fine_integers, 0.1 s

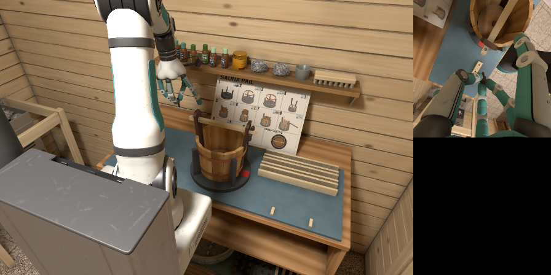R 512 167 324, -1 -13 -99, -92 40 -4, 8, tips 0 -12 146, 89 -29 145, 8 11 146, -6 9 145, -95 -31 143. Base. Camera -260 -273 819, 73 31 -61, 38 -92 -1
51198,16746,32420,16770,-25625,1572,786,0,-1216,14564,8920,-2866,14535,765,1056,14593,-626,854,14458,-9485,-3061,14331,0,0,0

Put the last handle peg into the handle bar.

52217,13798,32331,17349,-24578,2514,0,0,-429,14143,8887,-2845,14552,365,256,14193,-326,554,14258,-9973,-3213,13980,-5,-8,-3
